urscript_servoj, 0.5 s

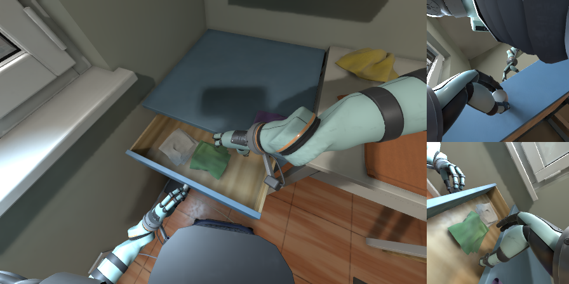R joints 127 55 -107 135 55 -41 67, 431 6 778, 19 1 -98, 25 97 6, 70, tips 13 -2 104, 18 81 105, 3 81 105. L joints -20 25 -18 109 -30 71 1, 303 147 662, 76 -64 -14, -11 8 -99, 26, tips 13 -22 105, 18 -59 105, 3 -63 104. Torso joints 83. Base. Head 9 41. Camera 259 13 1149, 45 11 -89, 14 -99 -5
servoj([2.2206, 0.9523, -1.8740, 2.3480, 0.9600, -0.7101, 1.1682]) # right
rq_move(34) # right
set_thumb([0.013, -0.002, 0.104]) # right
set_index([0.018, 0.081, 0.105]) # right
set_middle([0.003, 0.081, 0.105]) # right
servoj([-0.3571, 0.4287, -0.3134, 1.9077, -0.5243, 1.2405, 0.0131]) # left
rq_move(171) # left
set_thumb([0.013, -0.022, 0.105]) # left
set_index([0.018, -0.059, 0.105]) # left
set_middle([0.003, -0.063, 0.104]) # left
set_torso([0.083])
set_base([0.000, 0.000, 0.0000])
set_head([0.1514, 0.7202])

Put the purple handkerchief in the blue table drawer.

servoj([2.4824, 1.1253, -2.1624, 2.2062, 1.7616, -0.3646, 0.2334]) # right
rq_move(19) # right
set_thumb([0.013, -0.004, 0.104]) # right
set_index([0.018, 0.083, 0.105]) # right
set_middle([0.003, 0.082, 0.105]) # right
servoj([-0.3581, 0.4284, -0.3096, 1.9073, -0.5264, 1.2397, 0.0170]) # left
rq_move(218) # left
set_thumb([0.013, -0.043, 0.098]) # left
set_index([0.017, -0.045, 0.101]) # left
set_middle([0.004, -0.056, 0.103]) # left
set_base([0.000, 0.000, 0.0002])
